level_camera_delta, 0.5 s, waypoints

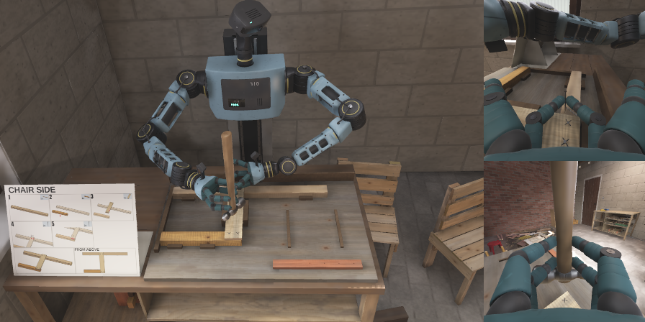R -85 880 939, 78 0 -63, -63 0 -78, 16, tips 19 -16 130, 19 16 131, -19 17 130, -19 -17 130. L -108 974 1152, -98 11 -14, -14 0 99, 112, tips 19 91 116, 19 -91 117, -19 -6 131, -19 10 131. Base. Camera 1083, -4 61 79, 100 6 0

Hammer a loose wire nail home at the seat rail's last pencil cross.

R500499500500500500485t500525487i499463477m499464477r499537476 L488515502500501500500t500500500i500501500m500502499r500498499 B500500500
